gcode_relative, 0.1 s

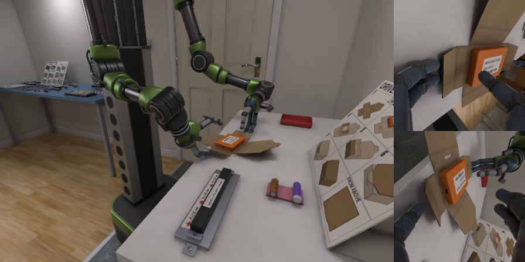R 476 -82 68, 15 90 -40, 7 40 91, 100, tips 0 -59 146, 12 58 147, -12 58 147. L 499 137 37, 1 -62 -79, 1 -79 62, 54, tips 0 36 145, 12 -35 147, -12 -35 147. Base. Camera 828 -599 355, -58 72 -38, 78 62 -2

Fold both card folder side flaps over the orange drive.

T1 G91 G1 X-1.5 Y4.2 Z7.2 A1.3 B-1.2 C0.0 S99.6
T2 G91 G1 X0.1 Y-5.2 Z5.9 A1.5 B-0.2 C-0.5 S54.2
